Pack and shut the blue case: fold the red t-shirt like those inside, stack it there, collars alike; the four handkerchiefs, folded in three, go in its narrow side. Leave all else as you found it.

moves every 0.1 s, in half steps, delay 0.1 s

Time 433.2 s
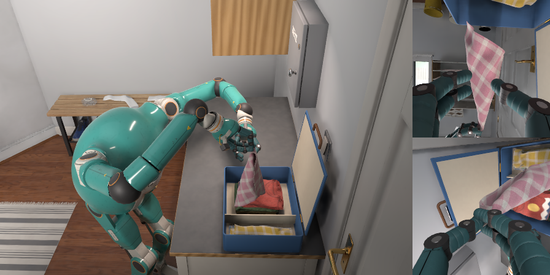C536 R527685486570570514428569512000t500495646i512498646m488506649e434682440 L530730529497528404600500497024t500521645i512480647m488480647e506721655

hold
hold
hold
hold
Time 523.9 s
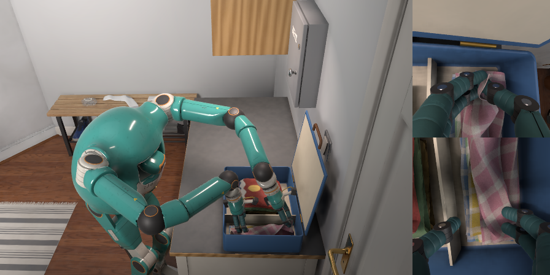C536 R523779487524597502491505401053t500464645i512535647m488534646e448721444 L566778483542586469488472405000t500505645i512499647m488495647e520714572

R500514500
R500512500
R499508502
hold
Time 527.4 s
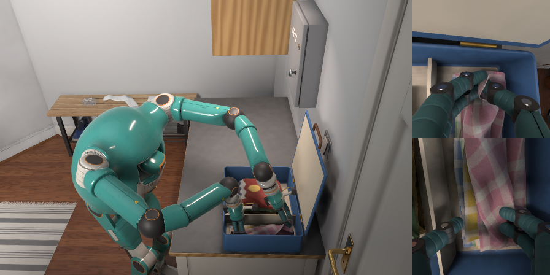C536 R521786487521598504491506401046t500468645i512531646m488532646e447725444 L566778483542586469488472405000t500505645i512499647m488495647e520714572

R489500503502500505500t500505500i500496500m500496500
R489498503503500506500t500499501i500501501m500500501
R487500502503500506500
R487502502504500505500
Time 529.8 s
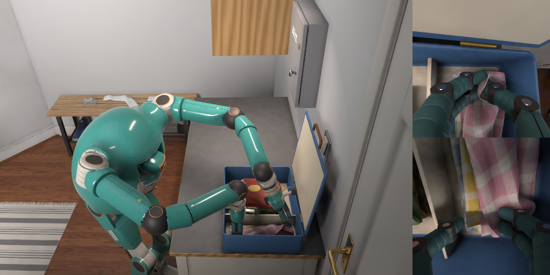C536 R517786488501599514490514401043t500469646i512530647m488530647e450725447 L566778483542586469488472405000t500505645i512499647m488495647e520714572

R490500501499500502500
R490500501
R488500500
hold
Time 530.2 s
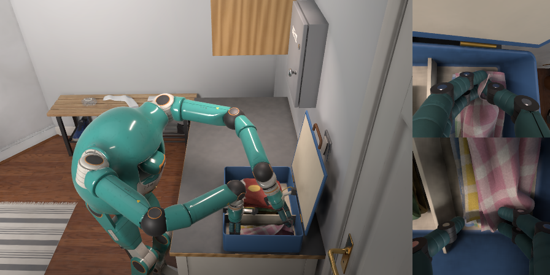C536 R515786488500599514490514401043t500469646i512530647m488530647e449725446 L566778483542586469488472405000t500505645i512499647m488495647e520714572

hold
hold
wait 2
R501500503
hold
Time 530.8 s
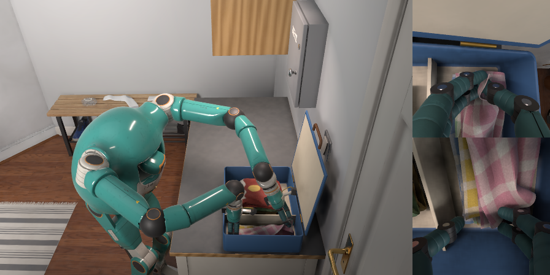C536 R514786488500599514490514401043t500469646i512530647m488530647e449725445 L566778483542586469488472405000t500505645i512499647m488495647e520714572

hold
hold
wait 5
L500502496496500500500
L500506491494502499500
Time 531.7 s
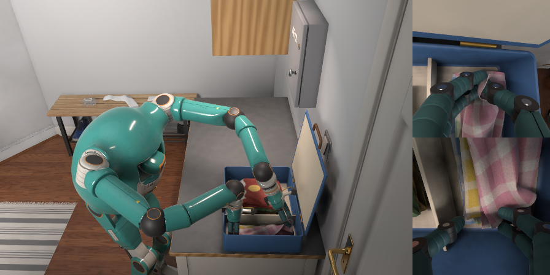C536 R514786489500599514490514401043t500469646i512530647m488530647e449725445 L566778483542585469488471405000t500505645i512499647m488495647e520714572

L503508490491502500500
L502506488491502500500
L501506489491502500500
L501506489490502497500
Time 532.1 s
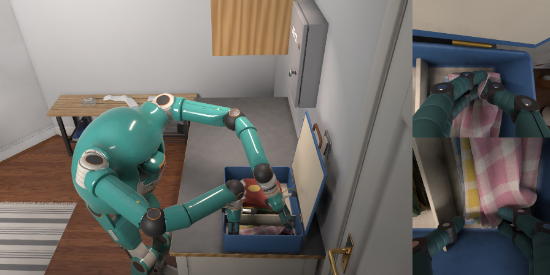C536 R514786489500599514490514401043t500469646i512530647m488530647e449725445 L566779480541583463486466407000t500505645i512499647m488495647e521716573

L503508490490502497500
L503508490491502500500
L501508489491502500500
L501508489489502499500
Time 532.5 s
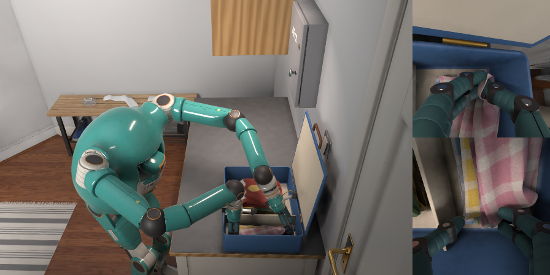C536 R514786489500599514490514401043t500469646i512530647m488530647e449725445 L566781478542580457485460410000t500504645i512499647m488495647e521718574

L501508489489502499500
L502508492492502498500
L501504494494500499500
L499502497
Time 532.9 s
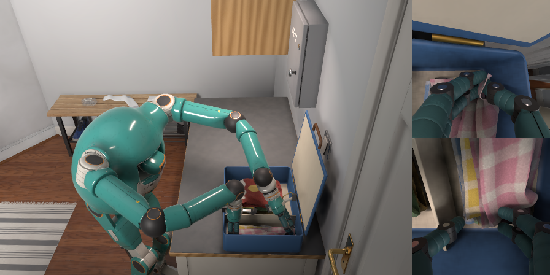C536 R514786489500599514490514401043t500469646i512530647m488530647e449725445 L567782476542577451483454413000t500504645i512499647m488495647e521720575

L500500500500500500500
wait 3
Lt500492495i500505496m500507495
L500498500t500505499i500492499m500496498
Lt500514501i500484500m500488499
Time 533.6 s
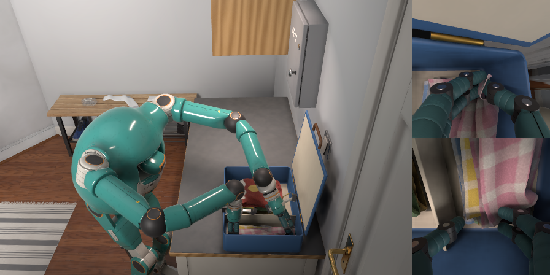C536 R514786489500599514490514401043t500469646i512530647m488530647e449725445 L567782476542576451483453413000t500504644i512499646m488495647e521720575

Lt500516502i500483501m500487500
Li500487501
Lt500505500i500495500
Lt500501500m500499500
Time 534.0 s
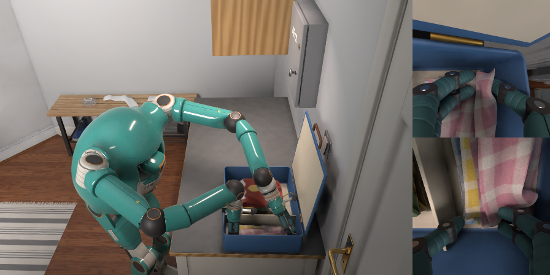C536 R514786489500599514490514401043t500469646i512530647m488530647e449725445 L567782476542576451483453413020t500520646i512482647m488482647e521720575

Lt500499500
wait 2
L500498500
hold
L500498500
L501498503
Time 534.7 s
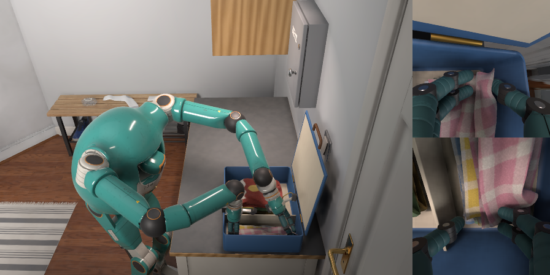C536 R514786489500599514490514401043t500469646i512530647m488530647e449725445 L567782476542576451483453413020t500519646i512482647m488482647e521720575

hold
hold
hold
R500494500 L499500497t500494500i500505500m500505500
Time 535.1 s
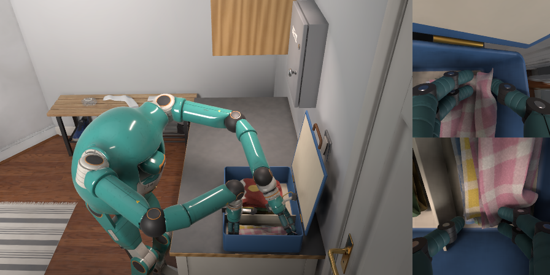C536 R514786489500599514490514401043t500469646i512530647m488530647e449725445 L567781476542576451483453413020t500519646i512482647m488482647e521720575

R500490500500500496500
R500488500499500493500 L500500500502500501500t500494500i500505500m500505500
R500488500498500495500 L500500500t500494500i500505500m500505500
R501486498498500495500 Lt500494500i500505500m500505500
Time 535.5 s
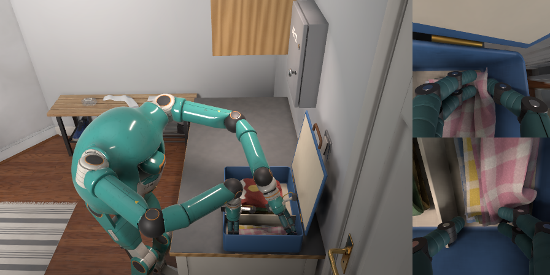C536 R514784489503599513490514401043t500469646i512530647m488530647e448725444 L567782476542577451483454413009t500513646i512487647m488487647e521720575

R501488498499500493500 Lt500494500i500505500m500505500
R500488500499500493500 L501500498502500501500t500494500i500505500m500505500
R500488500498500495500 Lt500494500i500505500m500505500
R502488501497502494500 Lt500495500i500505500m500506500
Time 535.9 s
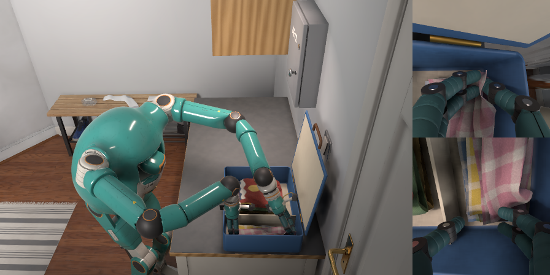C536 R514782489508599512491513401043t500469646i512530647m488530647e446723443 L567782476541577452483455412000t500506646i512492647m488492647e521720574

R502490501498502495500 Lt500495499i500506499m500507499
R500494500500500496500 L498500499t500497499i500507499m500508499
Lt500491496i500506498m500507497
L500500500502500501500t500484492i500510495m500512494
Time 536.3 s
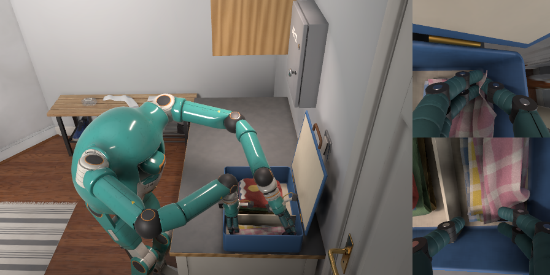C536 R515780488511599511491512401043t500469646i512530647m488530647e446722442 L567781475541577452483455412000t500507648i512495648m488494649e521720574

L500500500t500479489i500514493m500515492
hold
Lt500481490
Li500512494
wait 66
L500494500502500501500
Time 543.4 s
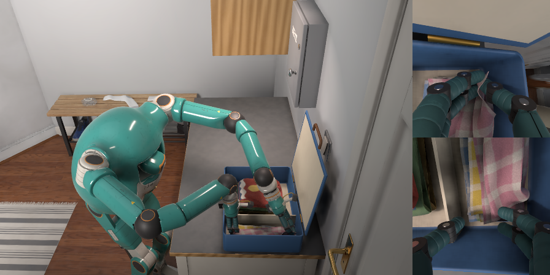C536 R515780488511599512491513401043t500469646i512530647m488530647e445722441 L567782475541578453484455412000t500504647i512497647m488493648e521720573

L499488502503500502500
L499486502506498501500
L500488504506498501500
L499486502506500501500
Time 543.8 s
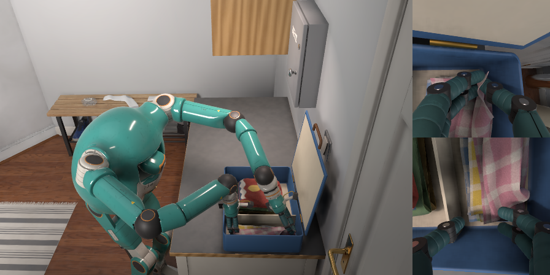C536 R515780488511599512491513401043t500469646i512530647m488530647e445722441 L566779476541580455485458411000t500504647i512497647m488493648e521718573

L501484503506500501500
L498482503508498502500
L499482506509498500500
L499480506510498499500
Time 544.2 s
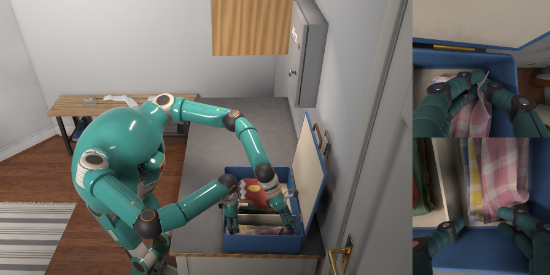C536 R515780488511599512491513401043t500469646i512530647m488530647e445722441 L566776477540582460486462408000t500504647i512497647m488493648e520716571

L499480506509498500500
L497482505509498500500
L497480505509498500500
L497480505507498499500
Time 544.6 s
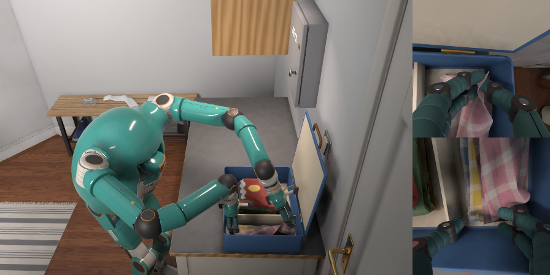C536 R515780488511599512491513401043t500469646i512530647m488530647e445722441 L566772478541585466487469406000t500504647i512497647m488493648e519713569

L498482503505498498500
L498484503504498500500
L495482504504498500500
L495482504504500500500
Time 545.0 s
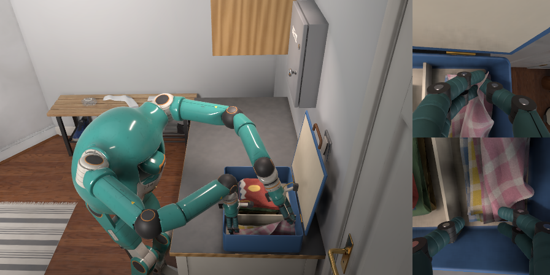C536 R515780488511599512491513401043t500469646i512530647m488530647e445722441 L565768479541586470488472405000t500504647i512497647m488493648e519710568

L498484503504500500500
L499490502
hold
hold
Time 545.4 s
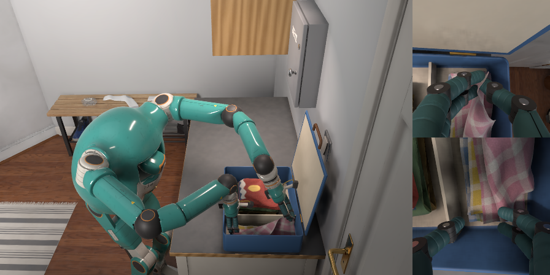C536 R515780488511599512491513401043t500469646i512530647m488530647e445722441 L565765480542587472488475404000t500504647i512497647m488493648e518708568

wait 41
R500498500 L500498500
R500488500499500497500 L499488502501500498500
R498476499497500494500 L496478503
R498468499497500494500 L494472503499500497500
R498468499497500494500e495476493 L494472503499498497500
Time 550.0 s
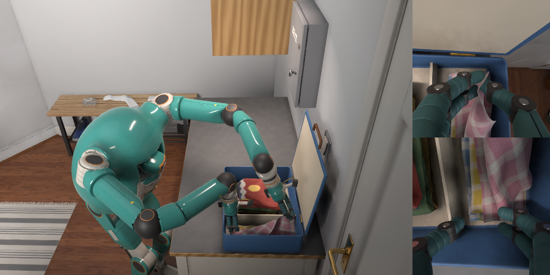C536 R515777488514599511491512401043t500469646i512530647m488530647e445721441 L565763480542586472488475404000t500504647i512497647m488493648e518706568

R498470499497502494500 L494472503
R498472499497502494500 L495474502501500498500
R498470499497500494500 L495474502
R498470499498500492500 L493472501499500497500e497476505
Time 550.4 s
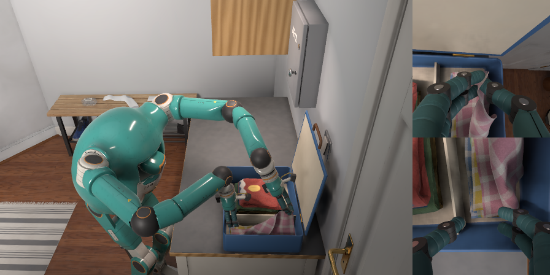C536 R514771488518598508491510401043t500469646i512530647m488530647e444717439 L563757481544586473488475404000t500504647i512497647m488493648e518703569

R497474498499500490500 L492466502498500495500
R497478498498500487500 L489464503499500493500
R496484500499500486500 L488464505500498496500
R494482499499500486500 L488462505500498496500
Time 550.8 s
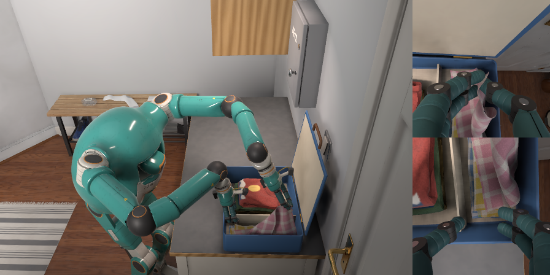C536 R514765488526596506491509401043t500469646i512530647m488530647e441714437 L562750481547584472487475404000t500504647i512497647m488493648e518698571

R495482497499500486500 L489460503499498493500
R497482498499500486500 L487460502499500493500
R497484498497500485500 L489462503501500494500
R496482500497500485500 L489460503501500494500
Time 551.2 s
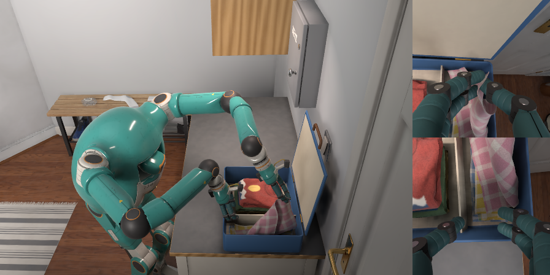C536 R513761487536593505492509401043t500469646i512530647m488530647e438713434 L559742482551581472487475404000t500504647i512497646m488493648e517693573

R494482499499500486500 L487462502498498495500
R495482497499500486500 L487460502498498495500
R495484497497500485500 L489462503499498493500
R496484500498498483500 L487460502499500493500
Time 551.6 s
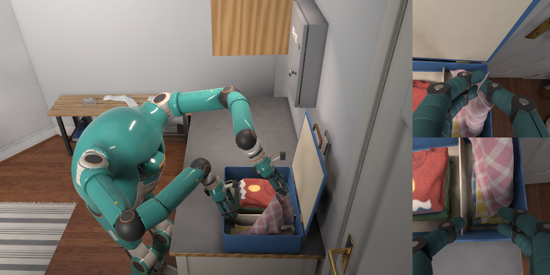C536 R512757487546588504493508401043t500469646i512530647m488530647e434712431 L557733482555579472487475404000t500504647i512497646m488493648e516689573

R496484500499498481500 L485460503499500493500
R495484497499500481500e476496485 L485458503499500493500
R495484497499500481500 L486462501501498494500
R494484499499500481500 L487462502501498494500
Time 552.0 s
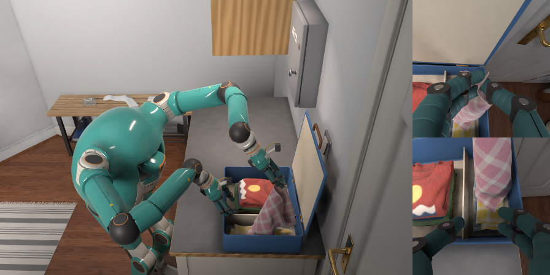C536 R512754487558581503495507400043t500469646i512530647m488530647e430712429 L554724483559576472486476404000t500504647i512497646m488493648e515684575

R494484499499500481500 L486460501499500493500
R495484497498500483500 L487460502499500493500
R497488498499500486500 L490464501498498495500
R498492499499500486500 L493468501500498496500
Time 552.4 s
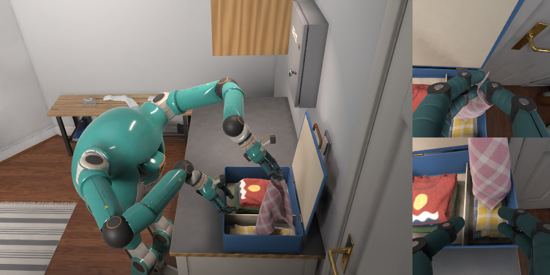C536 R511750486569573502496506400043t500469646i512530647m488530647e425713426 L551716483563573472485476404000t500504647i512497646m488493648e513680575

R500494500500500488500 L496472500500500496500
R499494497500500488500 L497472501500500496500
R498494499500500488500 L497470501498500495500
R498492499500500488500 L496468500498500495500
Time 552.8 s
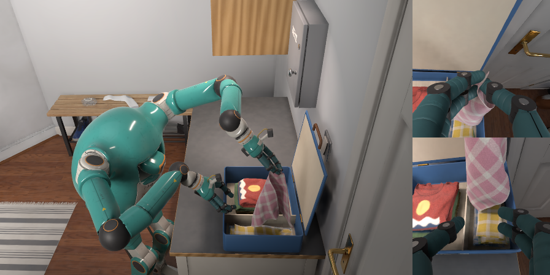C536 R511748486575566502497506400043t500469646i512530647m488530647e423714425 L550709483566570473485477404000t500504647i512497646m488493648e511677574

R500492500500500488500e496522500 L496470500500498496500
R500494500500502488500e495530497 L496472500500498496500
L496484500
hold
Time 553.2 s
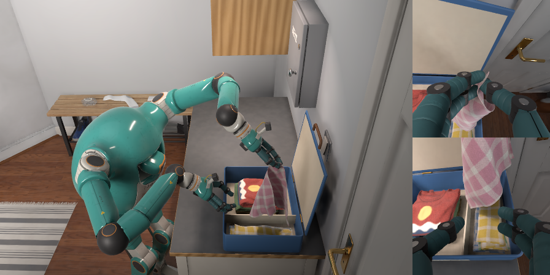C536 R511746486581559501497506400043t500469646i512530647m488530647e421719424 L549702483568568473485477404000t500504647i512497646m488493648e510674574

L500500500
R501500498
hold
L500500500
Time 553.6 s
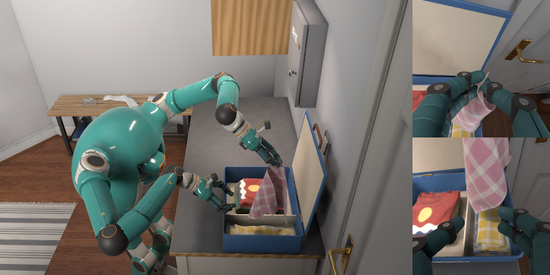C536 R511746486581559501496506400043t500469646i512530647m488530647e421719424 L549702483569568473485477404000t500504647i512497646m488493648e510674574

hold
hold
hold
hold
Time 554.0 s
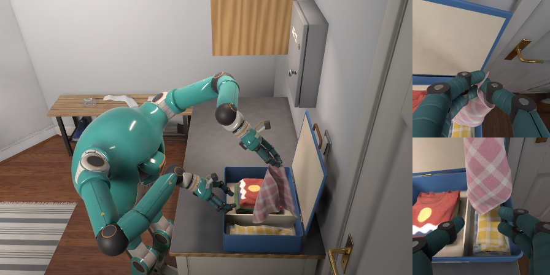C536 R511746486581559501496506400043t500469646i512530647m488530647e421719424 L549702483569568473485477404000t500504647i512497646m488493648e510674574

hold
hold
hold
hold
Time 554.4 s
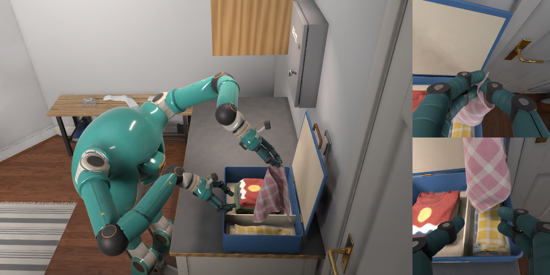C536 R511746486581559501496506400043t500469646i512530647m488530647e421719424 L549702483569568473485477404000t500504647i512497646m488493648e510674574

hold
hold
hold
hold
